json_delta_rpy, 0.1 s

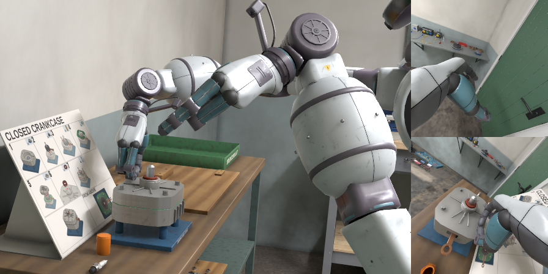R 791 31 982, 0 1 -100, -2 100 1, 0, tips 25 45 133, 28 70 136, 9 54 87. L 532 589 1232, 79 5 -61, 9 -100 4, 68, tips 21 2 153, 21 -118 155, 9 -54 93. Base. Camera 272 1553 1380, 21 -96 -17, -97 -23 7

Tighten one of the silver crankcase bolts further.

{"right": {"position": {"x": -0.3, "y": -0.6, "z": 0.2}, "rotation": {"roll": 0.0, "pitch": 0.0, "yaw": -6.0}, "middle": {"middle_x": 0.0, "middle_y": 0.1, "middle_z": -1.3}}}
